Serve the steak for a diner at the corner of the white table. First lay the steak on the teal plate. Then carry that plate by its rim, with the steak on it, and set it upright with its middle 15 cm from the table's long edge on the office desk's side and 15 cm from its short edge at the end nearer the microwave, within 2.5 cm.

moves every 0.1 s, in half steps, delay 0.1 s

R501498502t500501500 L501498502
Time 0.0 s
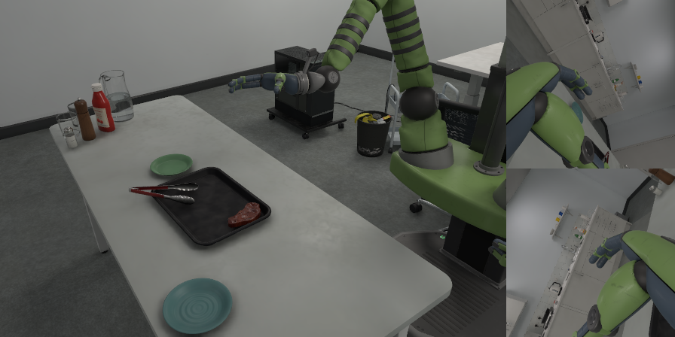C531 R501592509447491416415509552118t515472641i523610644m506610644e607539592 L612616394423490563564487576118t515527641i523390644m506390644e709548423

R500504494502500499500t500506502i500494500m500494500
R497514480507500498500t500511502i500488500m500488500
R492530456514500496500t500511504i500488500m500488500
R486546432520500495500t500512501i500488500m500488500
R482560412527500493500t500510500i500488500m500488500
R481568401529500492500t500506498i500488500m500488500
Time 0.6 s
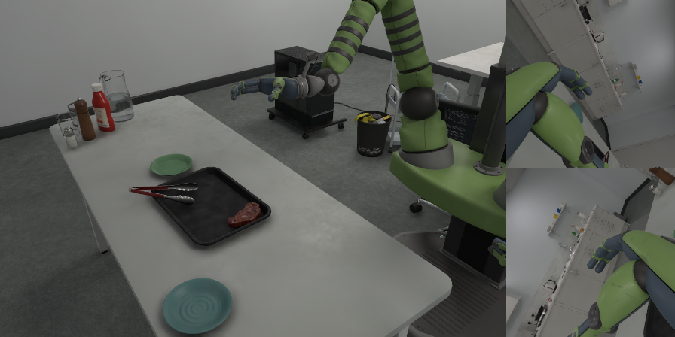C531 R499596503447497415415507553097t515485645i523596644m506597644e604539586 L612616394423490563564487576118t515527641i523390644m506390644e709548424

R478570396532500490500t500504499i500495500m500495500
R478574394532502490500t500505501i500495500m500495500
R477574391532502490500t500507499
R479574390532502490500t500501501m500498500
R479572390532500490500t500510503i499489499m500494499
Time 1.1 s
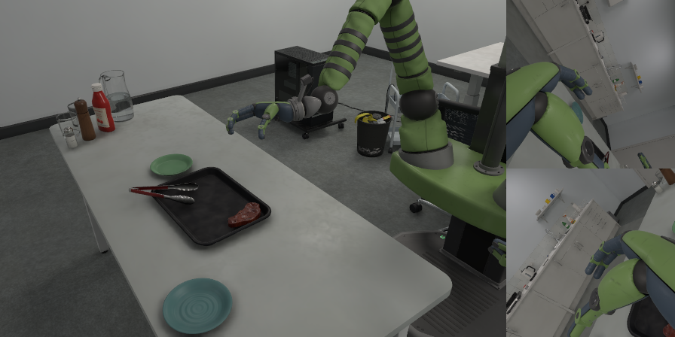C531 R495612482447519417416501554075t515494645i523584644m506585644e597542564 L612616394423490563564487576118t515527641i523390644m506390644e709548424

R479574392534500491500t500498498i500500499m500499500e491540371
R478574394532500490500t500500498i500502500e496546368
R478574394532500490500t500505501i500496500m500497500
R478572394531500492500t500496498i500502500m500501500
R480574396529500492500t500497498i500503500
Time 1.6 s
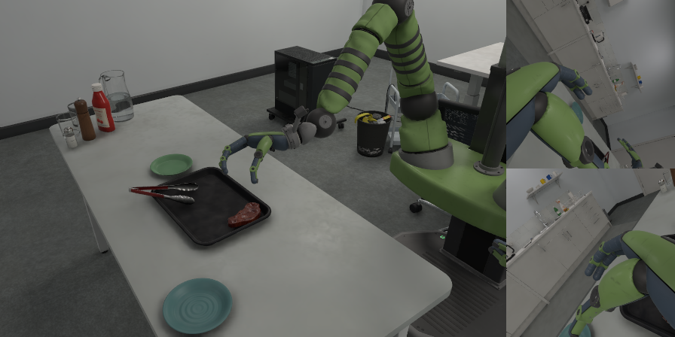C531 R490629460449540424416494554070t515497645i523581643m506582644e594550539 L612616394423490563564487576118t515527641i523390644m506390644e709548424

R479574400529502492500t500494497
R481574401527500491500t500503500
R480576403527500493500t500509503i500494500m500497500
R480576403527500493500t500520504i499487498m500493499
R481578407525500493500t500503501i500499500m500499500
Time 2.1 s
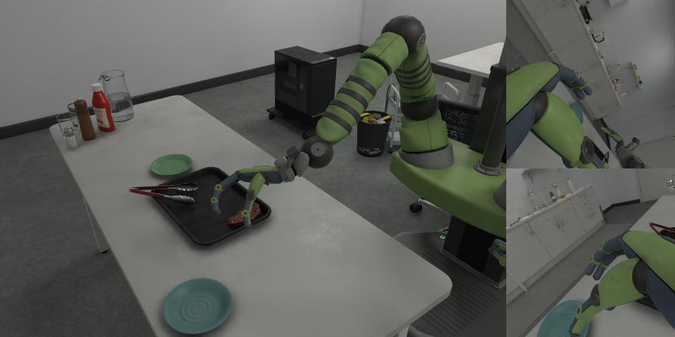C531 R486643441451557434416489552072t515496644i523583643m506583644e596565514 L612616394423490563564487576118t515527641i523390644m506390644e709548424

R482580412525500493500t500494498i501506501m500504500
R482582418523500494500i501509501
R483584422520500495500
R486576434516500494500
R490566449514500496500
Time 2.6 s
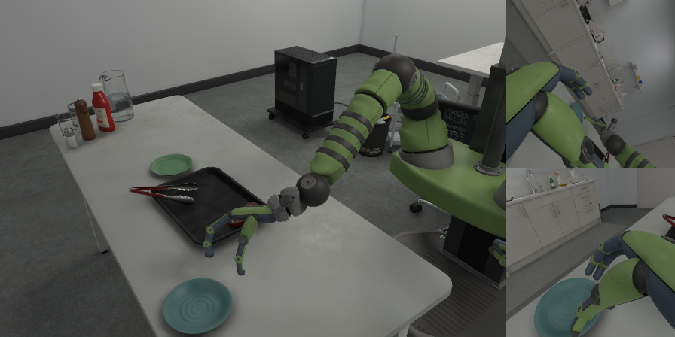C531 R482662421454571446415483550070t515498645i523583644m506584643e588586502 L612616394423490563564487576118t515527641i523390644m506390644e710548424

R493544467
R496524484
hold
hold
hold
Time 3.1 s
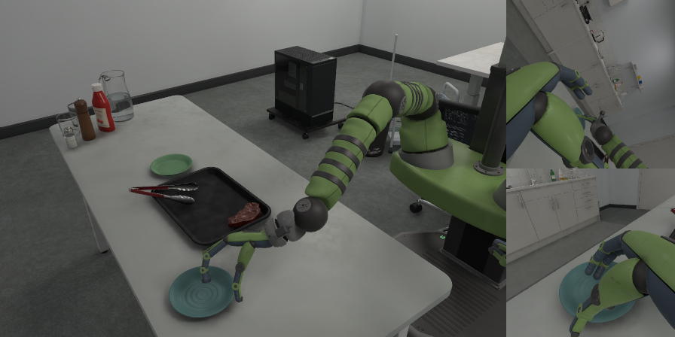C531 R480672414456575450415482549071t515498645i523583644m506584643e583598499 L612616394423490563564487576118t515527641i523390644m506390644e710548424

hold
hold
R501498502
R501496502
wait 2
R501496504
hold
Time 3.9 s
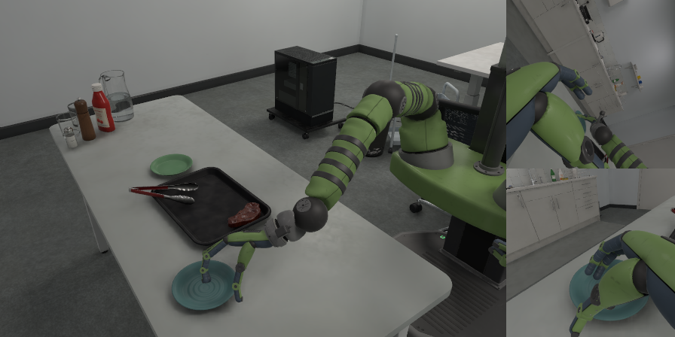C531 R480672414456575450415482549071t515498645i523583644m506584643e583598499 L612616394423490563564487576118t515527641i523390644m506390644e710548424

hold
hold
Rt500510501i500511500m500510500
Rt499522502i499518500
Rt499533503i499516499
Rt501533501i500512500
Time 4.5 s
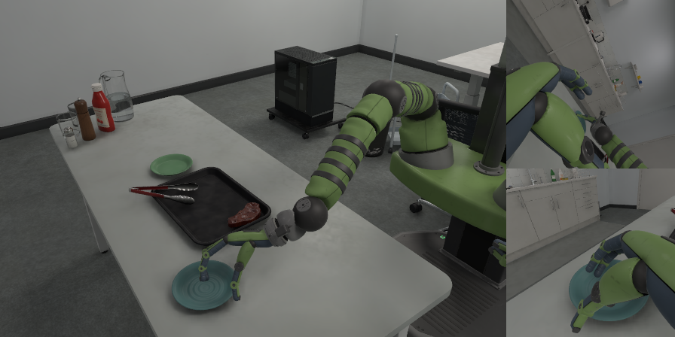C531 R480672415456575450415482549070t515508646i523594644m506591643e583598499 L612616394423490563564487576118t515527641i523390644m506390644e710548424

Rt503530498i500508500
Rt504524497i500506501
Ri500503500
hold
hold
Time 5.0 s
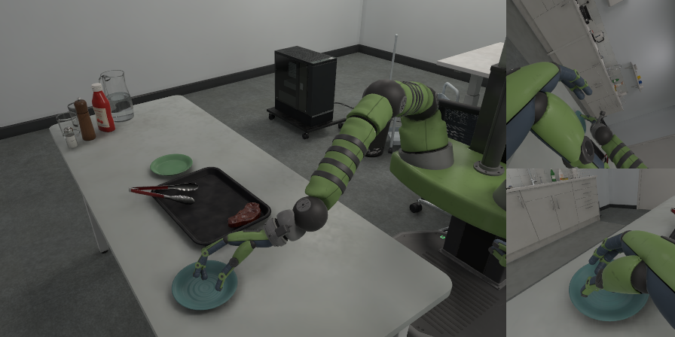C531 R480672415456575450415482549034t518552645i523608644m506594643e583598499 L612616394423490563564487576118t515527641i523390644m506390644e710548424

hold
R501504511500508500500
R502512521499516498500
R502522536497528495500
R503530549498536493500
R510534551497538495500
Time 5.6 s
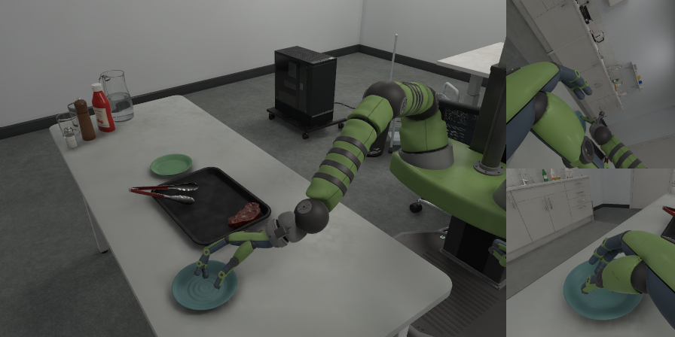C531 R480673417453575453418483555032t518554645i523608644m506594643e583599498 L612616394423490563564487576118t515527641i523390644m506390644e710548424

R520534545499534496500
R532526534499524498500
R538518527501516498500
R545510523
R554502524e535462493
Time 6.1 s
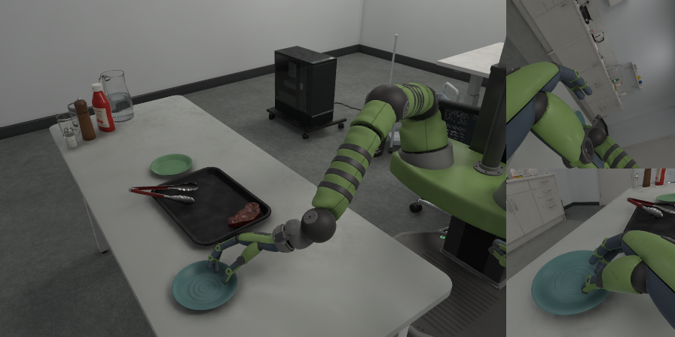C531 R484680426446576463431486571032t518554645i523608644m506594643e585600496 L612616394423490563564487576118t515527641i523390644m506390644e710548424

R566498525501500498500e543450496
R579498529501500496500t499499499
R587498529
R591498530504500495500
R591496530m500500501
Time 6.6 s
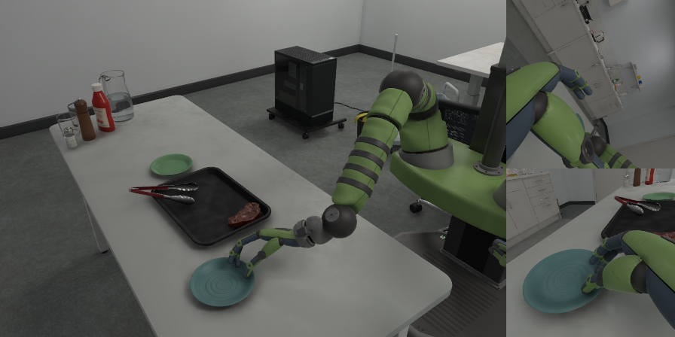C531 R497680431447577464432487572033t518553644i523608644m506594643e594590496 L612616394423490563564487576118t515527641i523390644m506390644e709548424

R589494530504500495500t500501500
R577482528504500495500t500501501
R561466526e534448520
R541454522502498494500e524450524
R522448517501498496500t500499500
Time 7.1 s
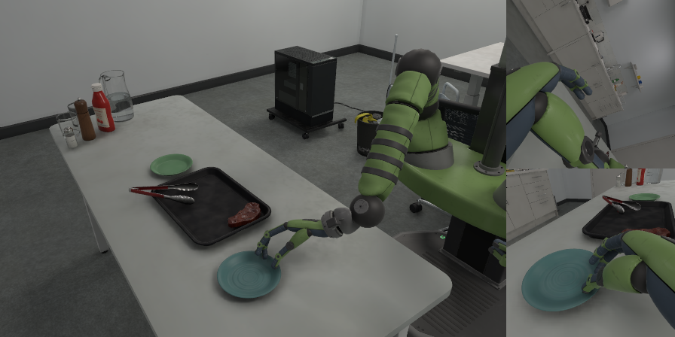C531 R514678436449579465431487571031t518555644i523608644m506594644e602578499 L612616394423490563564487576118t515527641i523390644m506390644e709548424

R509460511
L499498502
hold
R501496502
hold
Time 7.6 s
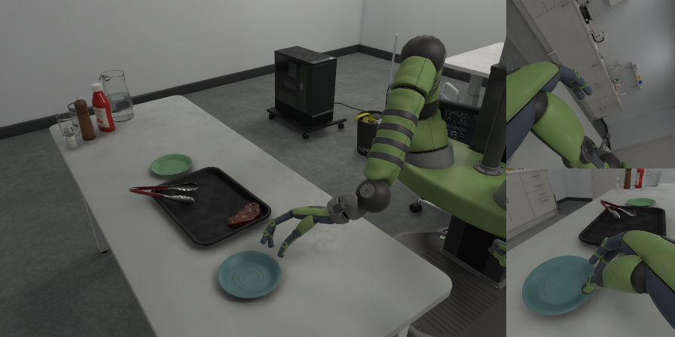C531 R517672438451580465430488571033t518554644i523608644m506594644e605572502 L612616394423490563564487576118t515527641i523390644m506390644e709548424

hold
R498494520501498498500
R494490542503498497500
R487484575504496493500
R481482603505494491500
R478482621505494489500
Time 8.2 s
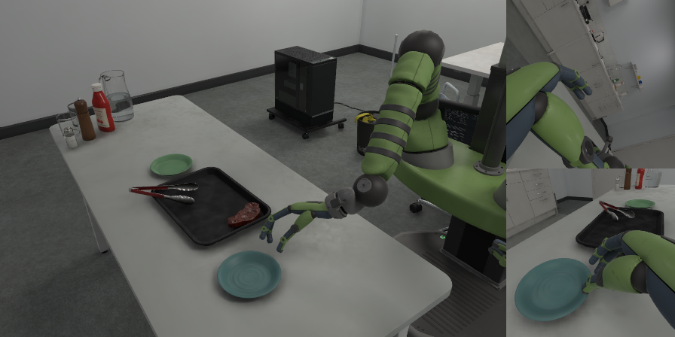C531 R516670443453581466429488570033t518554644i523608644m506594644e604569506 L612616394423490563564487576118t515527641i523390644m506390644e709548424

R477484631505494489500
R477488631505494489500e484446577
R479492631505492489500e485452575
R480498629505492489500e484460572
R478504629507494490500e480466571
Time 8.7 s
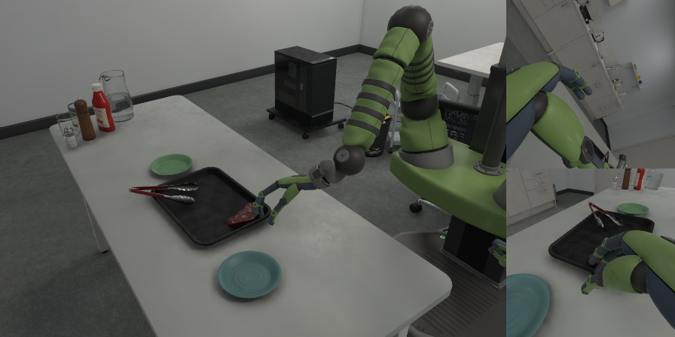C531 R512668468460586467425491566033t518554644i523608644m506594644e600557521 L612616394423490563564487576118t515527641i523390644m506390644e709548423

R478510627507494490500e477474566
R479514623505494489500e478478562
R483514603505494491500
R487514582504496493500
R492508550 L501498502
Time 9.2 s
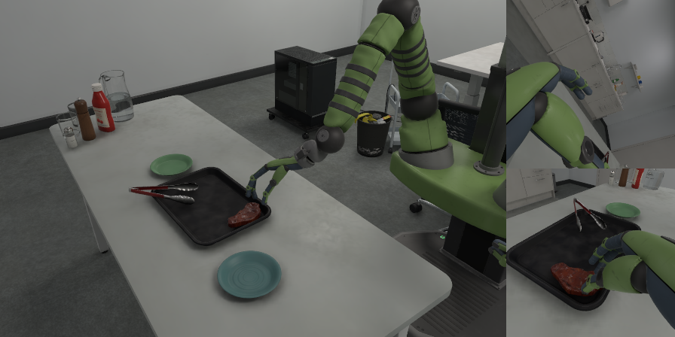C531 R508670493468589469422494562033t518554644i523608644m506594644e596551535 L612616394423490563564487576118t515527641i523390644m506390644e709548423

R497504526
hold
hold
hold
R498516501
R496532501
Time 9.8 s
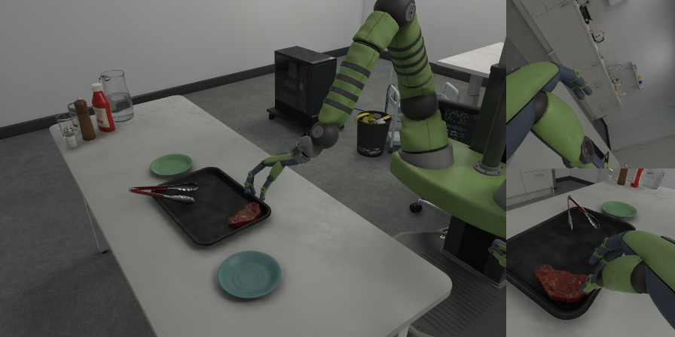C531 R507671499470590470421494561033t518554644i523608644m506594644e595551537 L612616394423490563564487576118t515527641i523390644m506390644e709548424

R492544500498500499500
R490542497496502499500
R487532494494506498500
R486520492490512497500
R484516489490518497500
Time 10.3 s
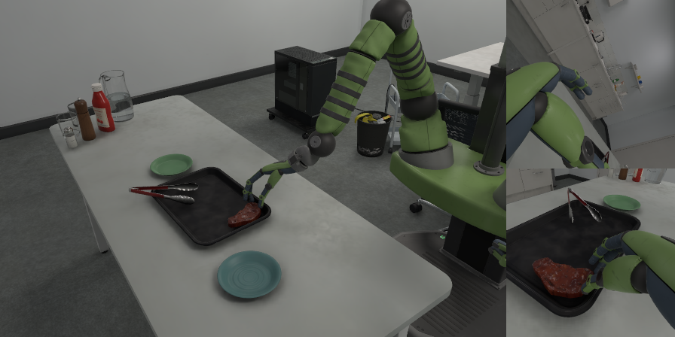C531 R505679498470590469422496562032t518554644i523608644m506594644e591555533 L612616394423490563564487576118t515527641i523390644m506390644e709548424

R484516489488522497500
R486520490490526499500
R488520492492530500500m500500499
R488520490493536502500m499499499
R485518487496542501500
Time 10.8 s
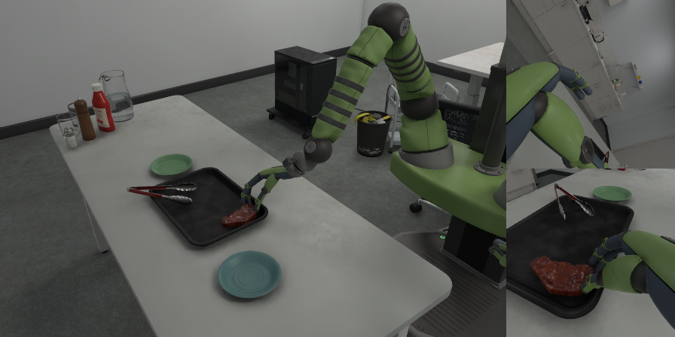C531 R502680496465588468432500573032t518554644i523608644m507594643e589558529 L612616394423490563564487576118t515527641i523390644m506390644e709548423

R485516487498546501500m497498501
R482516489498548501500m496498502
R482516491497550503500m495498503
R482518491495550503500m494497503
R483518493495552503500m493496503
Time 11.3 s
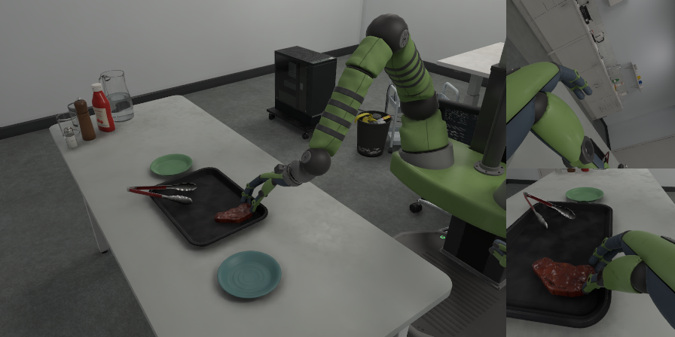C531 R498680494454586479457499590032t517554644i523608644m507594644e587564523 L612616394423490563564487576118t515527641i523390644m506390644e709548423

R483520495495552503500m492496501e476554462
R482520497495552503500m492495499e474558461
R482520497493554502500m492495497e473562465
R480520496493554504500m492495496
R482520499493554504500m493495496
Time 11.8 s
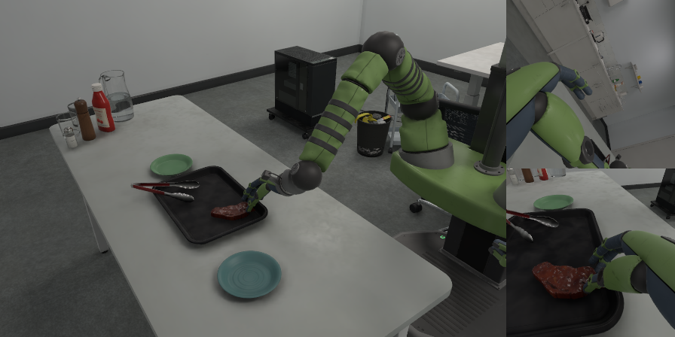C531 R494680493447584497488496599031t516555644i523608644m506594644e583574515 L612616394423490563564487576118t515527641i523390644m506390644e709548423

R484518499493552504500m493495498
R485512500493546504500m493496501
R491494502493534502500m495499504
R498474501m499499504
R501460502m502502504
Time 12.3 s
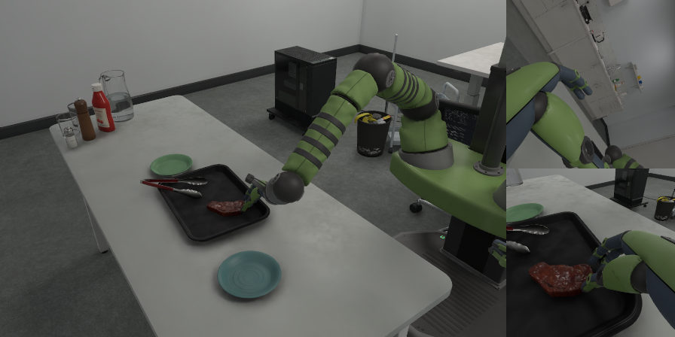C531 R490680494446583514519497598028t518555644i523608644m503589642e578585511 L612616394423490563564487576118t515527641i523390644m506390644e709548424

R501452504m508507503
R501462502m505506500
R499478502m502502498
Rm499499498
Rm499499499
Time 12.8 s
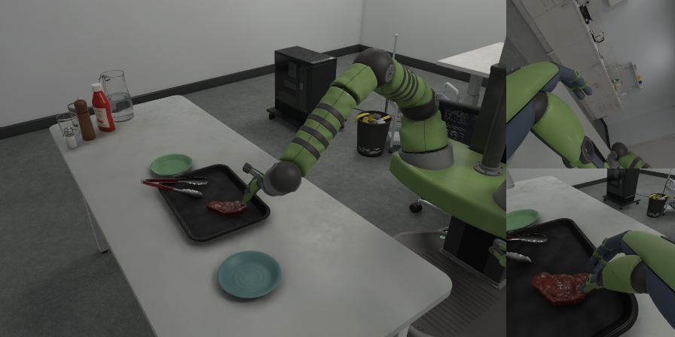C531 R490674494446583514523499597032t518554644i523608644m507594645e578582513 L612616394423490563564487576118t515527641i523390644m506390644e710548424

hold
hold
hold
R501500502
R501502504
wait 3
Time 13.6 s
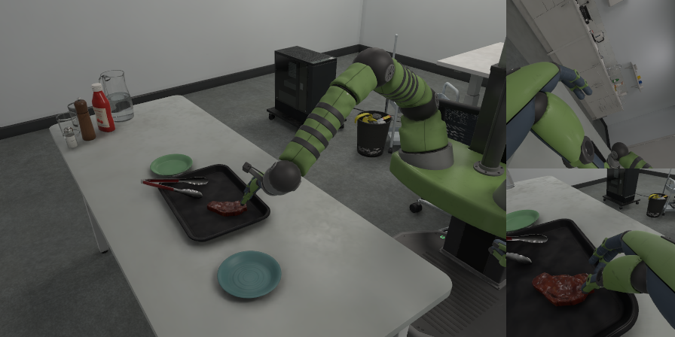C531 R490674494446583514523499597032t518554644i523608644m507593644e578582513 L612616394423490563564487576118t515527641i523390644m506390644e710548424

R501498519502496501500
R501498540504490501500
R501496575506480502500e516448530
R504496603508472500500e521432543
R506496624509466498500e524424553
R505496635511464499500
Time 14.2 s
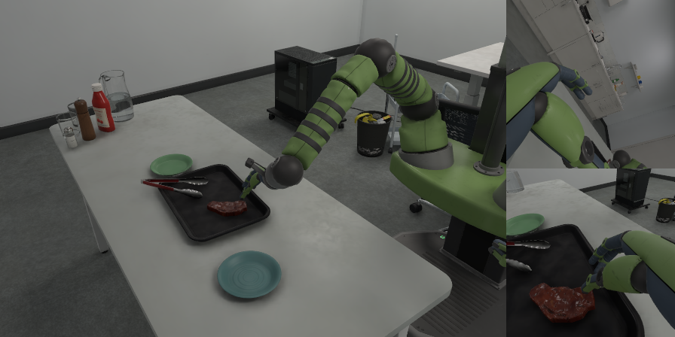C531 R490673503444582511515496599032t518554644i523608644m507593644e580575517 L612616394423490563564487576118t515527641i523390644m506390644e709548424

R504498638511462499500
R506496639513462499500
R506498639513462499500
R505500635511464499500
R503518613509468498500
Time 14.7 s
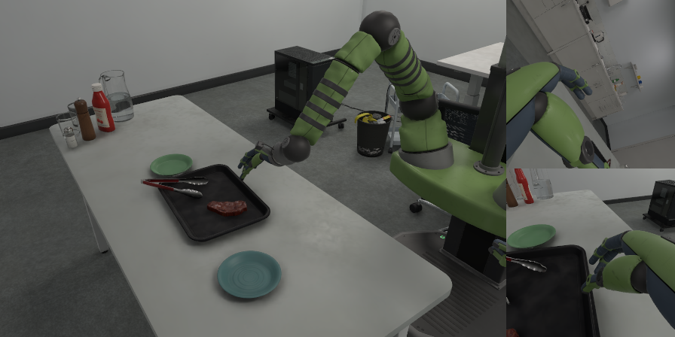C531 R490673530443582503488488599032t518554644i523608644m507593644e584561530 L612616394423490563564487576118t515527641i523390644m506390644e709548423

R498534587506474500500
R490542549504482499500
R481540522502488501500
R471526500500492500500
R465514490
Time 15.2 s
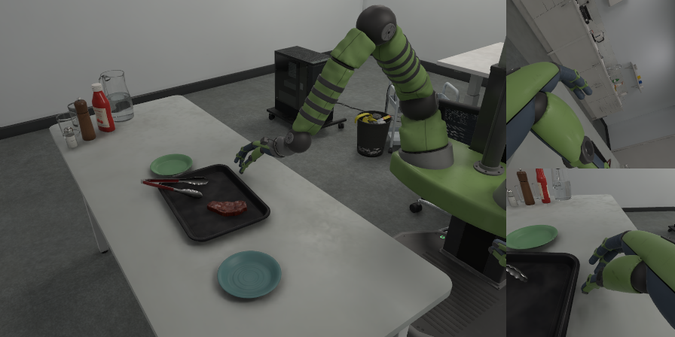C531 R489679545443582496471484594032t518554644i523608644m507593644e582560534 L612616394423490563564487576118t515527641i523390644m506390644e709548423

R463504485500496500500
R466498482500496500500
R473484484e499504496
R484468489t501499500
R495452495499498502500t502500500
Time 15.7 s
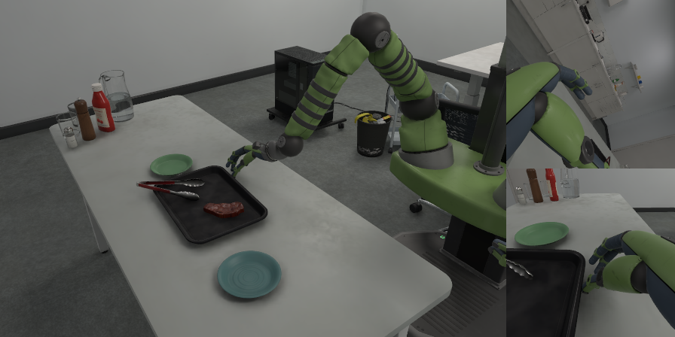C531 R482680543444582495468484593032t518554644i523608644m507593644e579564532 L612616394423490563564487576118t515527641i523390644m506390644e709548424

R502448499t502502499
R504462499t501500500
R504478501t499500500
hold
hold
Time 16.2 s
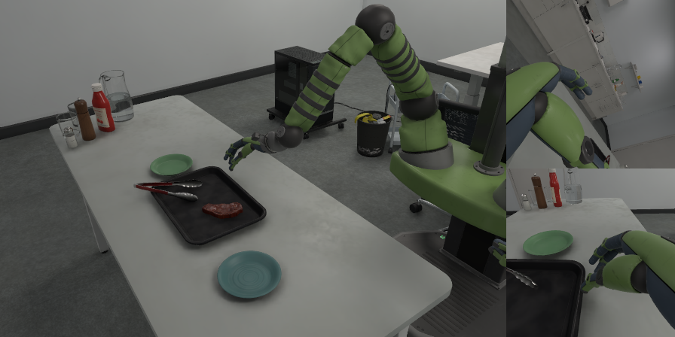C531 R482672541443582494467484593032t519554644i523608644m507593644e583559535 L612616394423490563564487576118t515527641i523390644m506390644e709548424

hold
R499498483498502499500t497472504i500467501m500480500
R496496462t497451502i500471500m500486500
R493496436496504501500t498452500i500484499m500496500
R492494419494504500500t499466496i500503499m500507499
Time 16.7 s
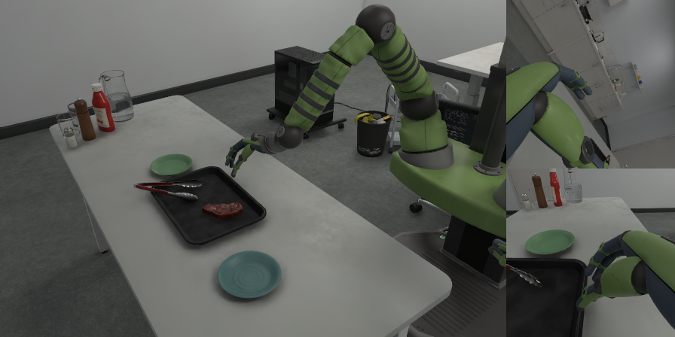C531 R481672538443582494468485593045t516520648i523581644m506579644e583559535 L612616394423490563564487576118t515527641i523390644m506390644e709548424

R493496407494504500500
R493498402494504500500
R493498400494506500500
R491500402494506500500
R491502402492506500500
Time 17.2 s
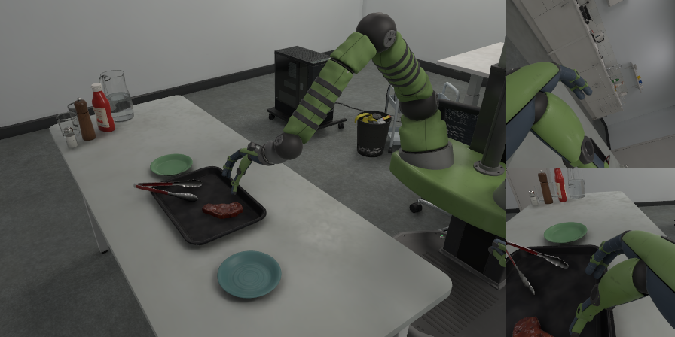C531 R480671519443582493471488595074t515497644i523586644m507586643e582563529 L612616394423490563564487576118t515527641i523390644m506390644e709548424

R491504402492504500500
R493504402492504500500e494540457
R492506404494504500500
R494506413494504500500
R495506430496504501500
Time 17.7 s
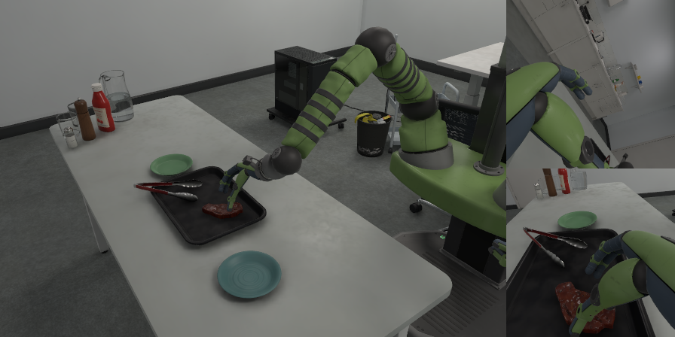C531 R478672501443581491474493596074t515497644i523586644m507586643e580571521 L612616394423490563564487576118t515527641i523390644m506390644e709548424

R496502457
R500500479
R500498494
hold
hold
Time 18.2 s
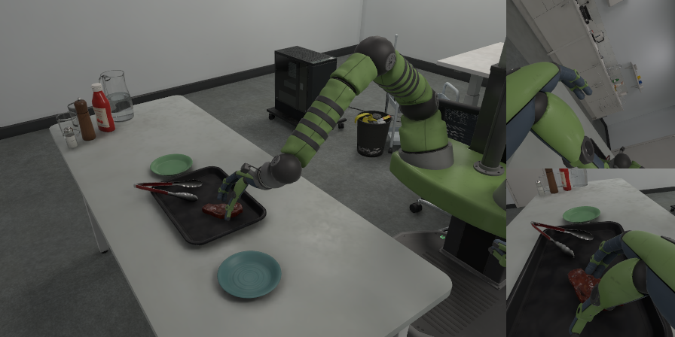C531 R477673491442581491476494597074t515497644i523586644m507586643e579575517 L612616394423490563564487576118t515527641i523390644m506390644e709548424

hold
Rt500519502i500517499m500520500
Rt498523503i500520499m499520501
Rt498523502i500520498m499520500
Rt500522500i500514498m499515499
Rt502518499i500511499m500513500
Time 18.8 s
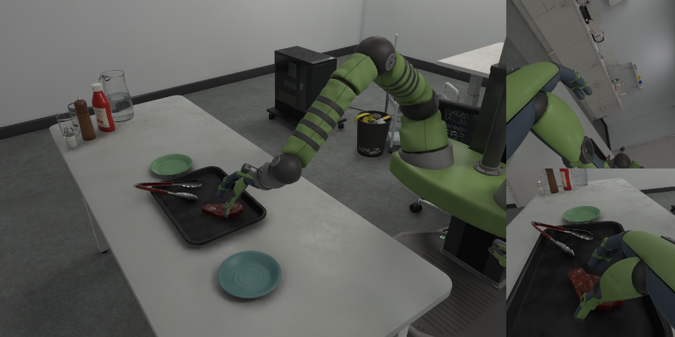C531 R477673491442581490476494597073t514518647i523605643m506606644e580575517 L612616394423490563564487576118t515527641i523390644m506390644e709548424

Ri501508499m500510500
Ri501507499m500506500
hold
hold
R497510503
